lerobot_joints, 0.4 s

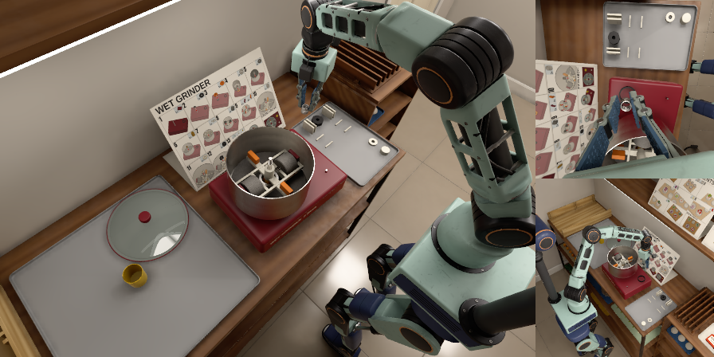R joints -32 36 -48 90 23 64 53, 562 -30 263, 3 -9 -100, -95 -31 0, 21. Torso joints 398. Base. Camera 158 552 926, 37 -40 -84, -69 -72 4
{"j1.pos": -32.4, "j2.pos": 35.9, "j3.pos": -47.8, "j4.pos": 89.9, "j5.pos": 23.2, "j6.pos": 63.5, "j7.pos": 52.5, "grip.pos": 16, "t1.pos": 397.8, "forward.pos": 0.0, "left.pos": 0.0, "turn_left.pos": 0.0}

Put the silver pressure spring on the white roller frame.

{"j1.pos": -46.4, "j2.pos": 30.9, "j3.pos": -47.8, "j4.pos": 92.7, "j5.pos": 19.0, "j6.pos": 65.3, "j7.pos": 63.2, "grip.pos": 7, "t1.pos": 397.9, "forward.pos": 0.0, "left.pos": 0.2, "turn_left.pos": 0.0}
